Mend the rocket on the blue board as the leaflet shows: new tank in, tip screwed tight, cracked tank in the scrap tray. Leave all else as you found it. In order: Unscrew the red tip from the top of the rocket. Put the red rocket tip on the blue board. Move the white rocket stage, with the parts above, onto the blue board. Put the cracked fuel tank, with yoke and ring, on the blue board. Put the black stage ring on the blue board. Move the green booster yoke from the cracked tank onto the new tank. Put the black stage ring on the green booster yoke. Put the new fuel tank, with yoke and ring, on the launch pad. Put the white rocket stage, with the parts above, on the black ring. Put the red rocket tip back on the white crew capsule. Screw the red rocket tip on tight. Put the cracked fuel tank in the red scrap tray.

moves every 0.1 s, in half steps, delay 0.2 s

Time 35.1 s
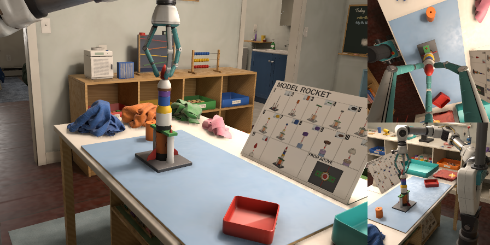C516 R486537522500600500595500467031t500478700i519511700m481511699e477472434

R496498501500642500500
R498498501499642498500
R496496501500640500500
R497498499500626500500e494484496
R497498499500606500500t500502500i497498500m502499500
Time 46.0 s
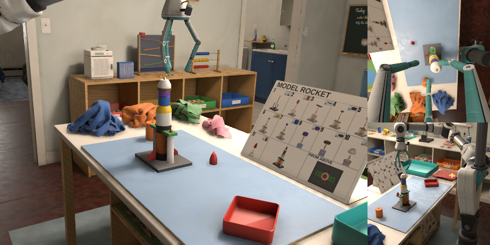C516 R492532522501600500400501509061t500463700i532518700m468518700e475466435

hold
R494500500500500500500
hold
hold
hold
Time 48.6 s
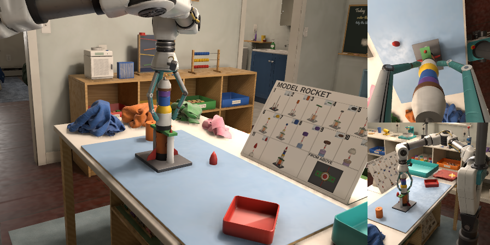C516 R486570522500600500401500517049t500469700i527515700m473516700e480481435

Rt500511497i486492496m513492496
Rt500515497i482489495m518489495
Rt500514497
Rm517490495
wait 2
R496478501
R496456501
R496436501
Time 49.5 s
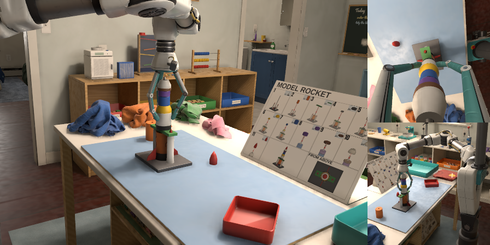C516 R486570522500600500401500517044t500472699i525514699m475515699e480481435

R496424500
R496422500
R496418501
R496420500
R496418501
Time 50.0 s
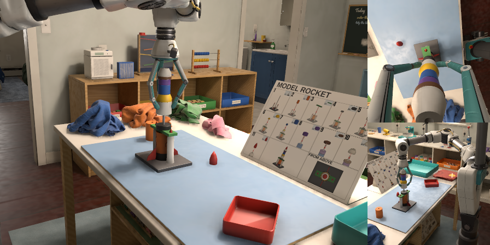C516 R486559522500600500401500517044t500472699i525514699m475515699e479476434

R496420501
R496420501e489466498
R496420501
R496418500
R496418501
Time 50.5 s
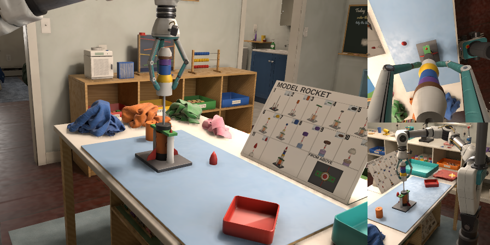C516 R486544522500600500401500517044t500472699i525514699m475515699e477470434

R497420499
R502432489500504500500
R508448476500510500500
R518478451500518500500
R526506428500526500500
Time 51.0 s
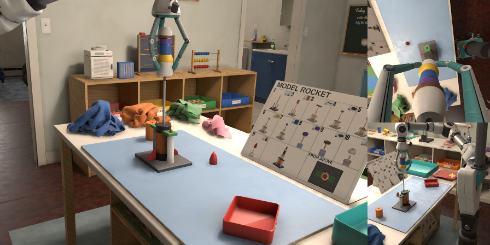C516 R486529522500600500401500517044t500472699i525514699m475515699e475464434

R534534408500534500500
R538554398500540500500i484488494m517491495
R538572402500544500500e499542406
R534586410498546501500e496540416
R529598425498548501500
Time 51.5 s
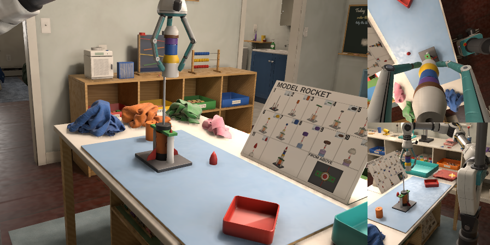C516 R492531508500600500406500535044t500472699i525514699m475515699e474466421

R523606438498548501500
R518614451499548498500i482490495
R512620459499548498500
R509626467499548498500m516489496
R507630474500548500500
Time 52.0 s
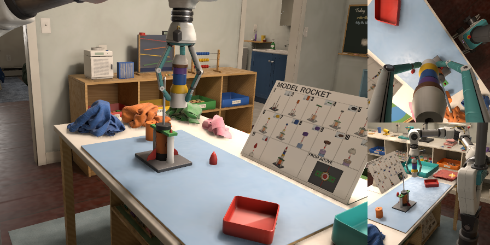C516 R498550493499600500422500563044t500472699i525514699m476515699e474475408

R506634481500548500500e507550491
R504634483500546500500e509544501
R502632489500542500500
R499624492500534500500
R499600496500522500500
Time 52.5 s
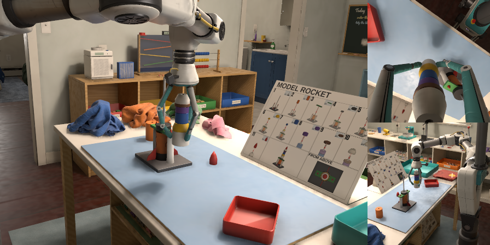C516 R500577488500600500447500585044t500472699i525514699m475515700e475485405

R497574499501512497500t500513497i484488495m517490495
R497542499
hold
hold
hold
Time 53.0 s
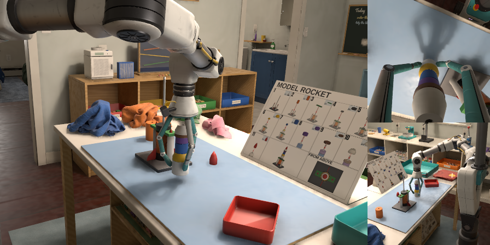C516 R501597487500600500461500592044t500472699i525514699m476515699e477492407

hold
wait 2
R496508501502500499500
R497518499
R497522499
R497518499502500499500
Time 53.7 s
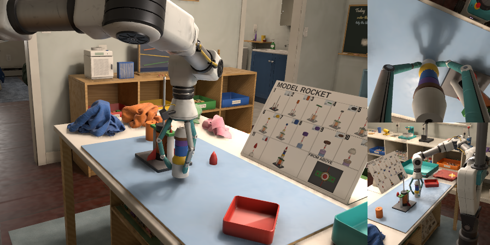C516 R501598487500600500461500592044t500472699i525514699m476515699e477492407

hold
hold
hold
R498498501i483490495
hold
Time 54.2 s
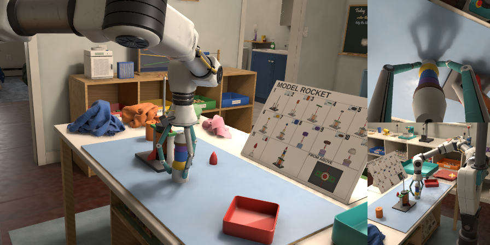C516 R501602486500600501461499592044t500472699i525514699m476515699e477494407

hold
Rt500510498i487492496m512492496
Rt500503499i496497499m504497499
Rt500499500i501500500m499500500
Rt500499500i501501500m499501500
Rt500498500i501501500m499501500
Rt500498500i502501500m498501500
Rt500495500i504502500m495503500
Rt500495500i504503500m495503500
Rt500496500i503502500m496502500
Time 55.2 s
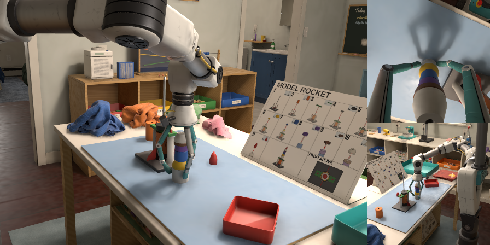C516 R501602487500600501461499592050t500469699i527516699m473516700e477494407

hold
Rm499500500
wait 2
R496468501
R496438501
R498404501e491464482
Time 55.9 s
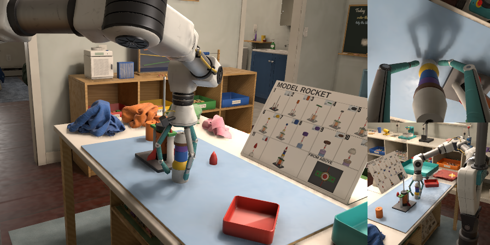C516 R501602486500600501461499592060t500464699i531518699m468519700e477494407

R498386501e491458482
R498378501e488456479
R496376501t500498500i502501500m498501500e488462479
R495376504503504501500e487462483
R489382511507508502500t500497500i503502500m498501500
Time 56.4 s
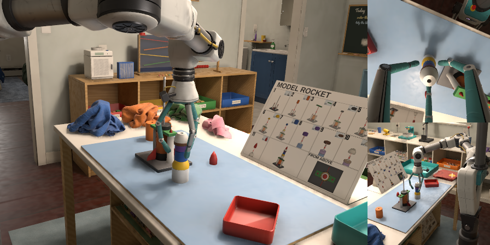C516 R501583487501600502461499592060t500464699i531518699m468519700e475488404

R477402534514516503500t500494500i505503500m495502500
R462426559523522504500t500497500i503501500m498501500
R451454580529528504500t500493500i506503500m494503500
R445476593534532506500t500497500i503502500m497502500
R443498598535534508500t500493500i506504500m493504500
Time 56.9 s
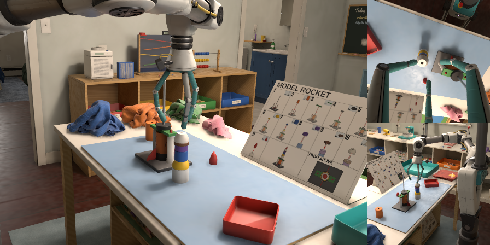C516 R498563493500599510469490595071t500458699i536521699m464521699e473481401

R443516598536534510500t500494500i505503500e507520506
R453534584530528510500m496503500e508522510
R465542565522520509500
R478534538
R488520519507504502500
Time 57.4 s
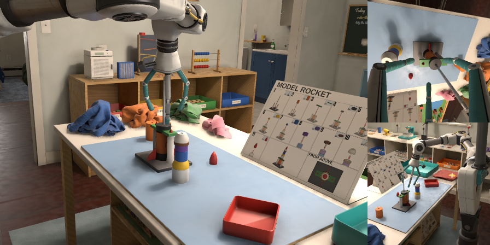C516 R488565513499595532491468594089t500449699i544525699m456525700e474483403

hold
hold
hold
hold
hold
R498518505
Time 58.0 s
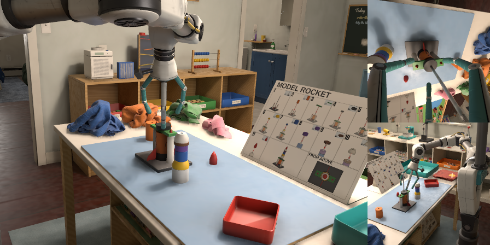C516 R486569517499593536495464593089t500448699i544525699m456526700e475485404

R499540509
R499564513
R497578516
R496584517
R496584517
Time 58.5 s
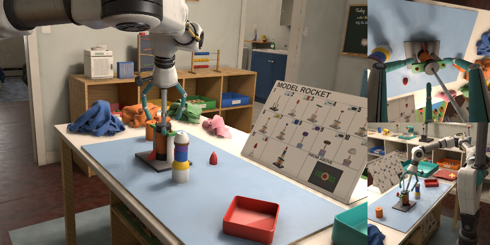C516 R486575518499593536494464593089t500448699i544525699m456526700e476487406

R497570514e508524522
R496552512
R497530508
hold
hold
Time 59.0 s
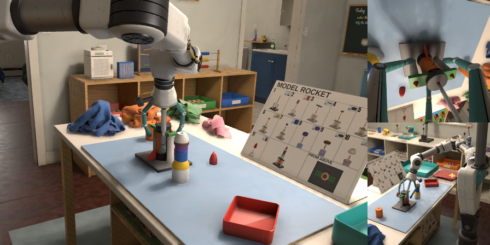C516 R486590521499593536494464593089t500448699i544525699m456526700e478493411

Rt500503500i497499500m502498500
Rt500509500i493496500m507495500
Rt500512500i490494500m510494500
Rt500512500i490494500m510494500
Rt500512500i490494500m511494500
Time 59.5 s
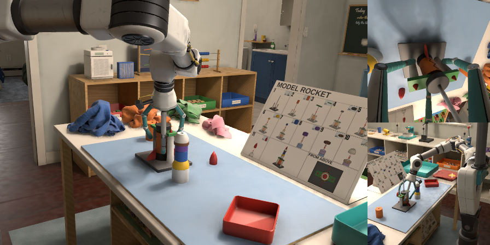C516 R486591521499593536494464593078t500455699i539523699m460523700e478493412

Rt500511500i490494500m511494500
Rt500504500i494496499m506497499
Rt500510497i485492496m514492496
Rt500516495i477487492m523487492
Rt500517495i475486492m525486492
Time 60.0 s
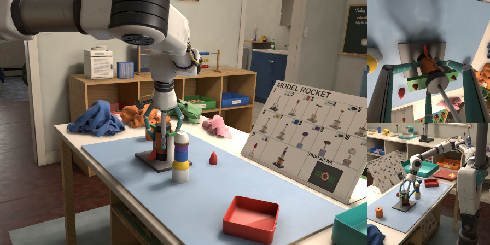C516 R486591521499593536494464593047t500472699i527515699m473515699e478493412

Rt500515496
Ri475487492m525487492
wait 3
R497478499
R497456499
R497434499
R497424499
R498420501
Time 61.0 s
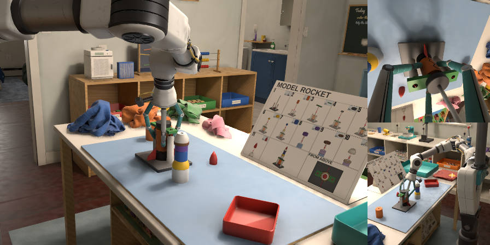C516 R486588521499593536494464593044t500474697i526514699m474515699e478492411

R497418499
R497418499
R497418499t500512497i473488491m527488491
R496416501
R496418501e492470490
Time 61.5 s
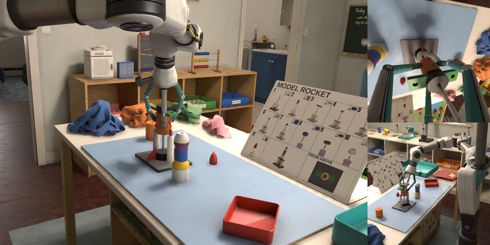C516 R486573521499593536494464593044t500475697i527514699m473514699e477487409

R496416501i472489491m528490491
R498416501
R498416501
R498416501
R496418501t500511498i473491492m528490491
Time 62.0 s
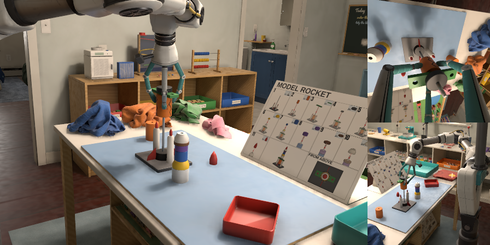C516 R486557521499593536494464593044t500475697i527514699m474514699e475481407

R496418501
R496418501i472491491m528491491
R498416501i471490491m529491491
R496416501e492474497
R496416501i472491491e491470499
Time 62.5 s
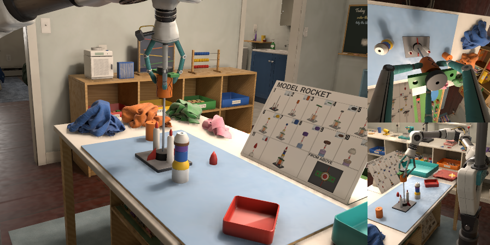C516 R486541521499594535494465593044t500475697i527514699m474514699e474476407

R497420503
R501428508500498500500
R512448521500494500500t500510498i471491491
R526472539500490500500
R542508559500486500500
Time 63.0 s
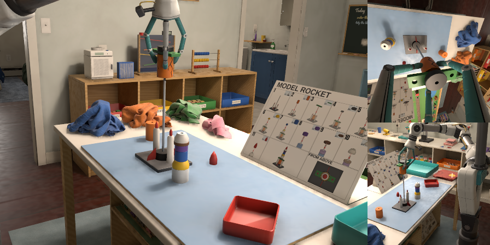C516 R487526521499593536494464593043t500476697i527514699m474515699e473470408

R555536578499480498500i471492491m529492491
R562564586499476498500
R563582587499472498500
R557600577499470498500t500509498m529492491
R548612565499470498500
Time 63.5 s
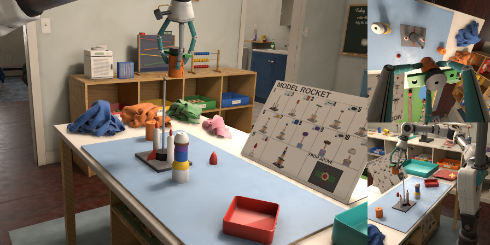C516 R496531534494594534483465592044t500476698i527515699m474515699e476471422

R537624552499468498500t500508498m529493491
R529630543502468499500i471492491e513574562
R523636532502468499500e508574555
R517638523502468499500e506580549
R512638519502470499500
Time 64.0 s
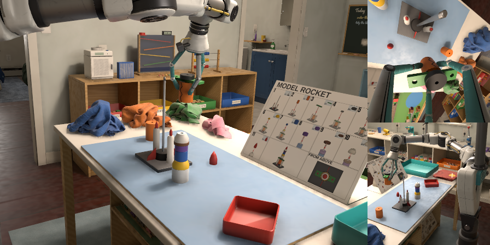C516 R505554546487594532463466586044t500476698i527515699m474515699e480483439

R507640512502472499500
R506638511504476499500t500507498i471493491
R503628507504478499500
R499604503
R498578501i470493491
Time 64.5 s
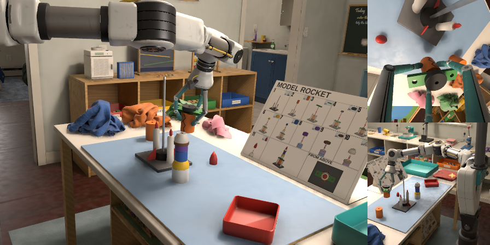C516 R508582549480593530447464577044t500476698i527515699m474515699e481499448

R498544501t500507499m529493491
R497520499
hold
Rm530494491
Rt500506498
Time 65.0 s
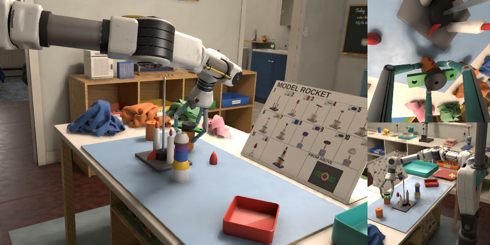C516 R508596549479593530443464574044t500476698i526515699m474515699e480508451

hold
hold
R494500502496500495500t500506499
R493504505493500492500
R492506507492500490500
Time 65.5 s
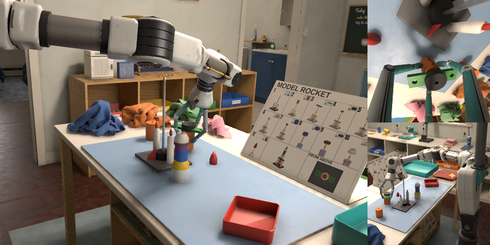C516 R508596549479593529443464574044t500476698i526515699m474515699e480508451

R491506505493500492500
R493504503t500505499i470494491
R494500502497500497500
hold
hold
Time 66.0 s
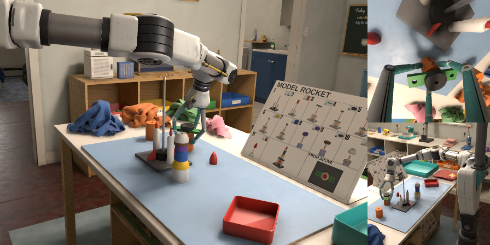C516 R507597550484595525442470575044t500476698i526515699m474515699e480507453

R497498499
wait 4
R497500499
hold
hold
Rt500502499i485496496m516497496
Rt500499500i500499500m501500500
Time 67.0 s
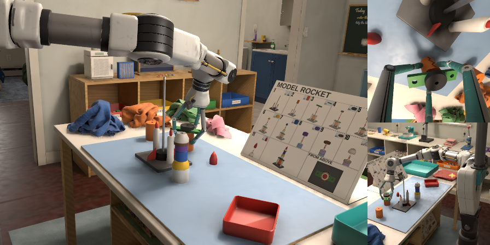C516 R507598550484596525441471576044t500476698i526516699m474516699e480507454

Ri501500500m499500500
Rt500498500i501500500m499501500
Rt500497500i501501500m499501500
Rt500497500i502501500m499501500
Rt500489501i507504500m493504500
Rt500483501i512506500m489506500
